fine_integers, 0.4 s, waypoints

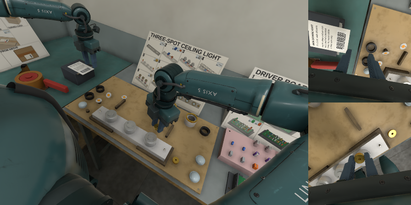R 382 -101 103, 0 0 -100, -40 -91 0, 23. L 495 338 132, 1 0 -100, -1 -100 0, 39. Base. Camera 87 -194 512, 66 28 -70, 49 -86 13
38152,-10116,10294,30703,-6492,37,2348,49536,33804,13229,-31408,99,-127,3906,0,0,0

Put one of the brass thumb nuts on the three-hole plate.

36359,6226,10483,31366,-2328,-32,0,49554,33839,13235,-31413,100,-124,3907,-16,1,-1
